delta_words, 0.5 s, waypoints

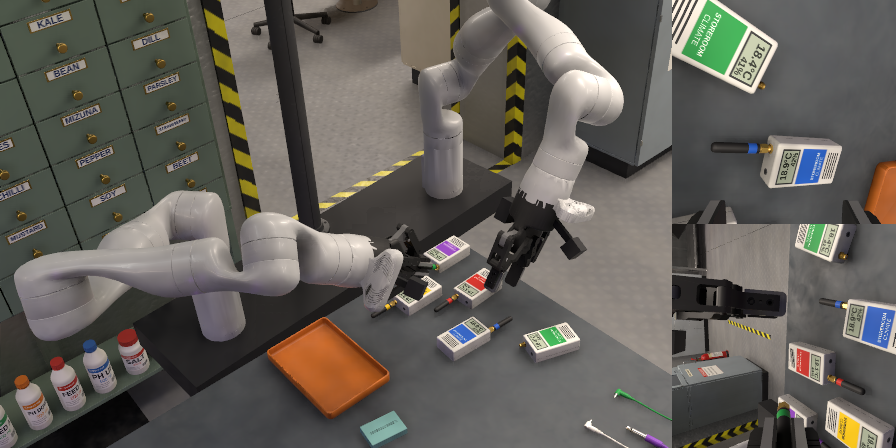R 46 797 939, 62 57 53, -44 82 -37, 8. L 188 861 970, -41 88 -25, -59 -47 -65, 64. Camera 971, -6 60 80, 100 10 0

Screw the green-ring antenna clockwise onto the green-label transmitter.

R right 0 close 7 L right 24 down 12 near 14 tipnear 11 cw 28 tipright 7
